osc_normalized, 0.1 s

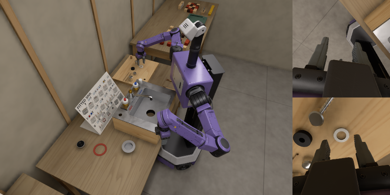R 287 -598 79, 0 0 -100, -95 -31 0, 52. L 340 399 327, 0 0 -100, 0 -100 0, 51. Base. Camera 540 917 1323, -13 -64 -76, -98 20 0

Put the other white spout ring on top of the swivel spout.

[-0.005, 0.001, -0.063, 0.000, 0.000, 0.000, -0.10, 0.000, 0.000, 0.000, 0.000, 0.000, 0.000, -0.08, 0.000, 0.000, 0.000]
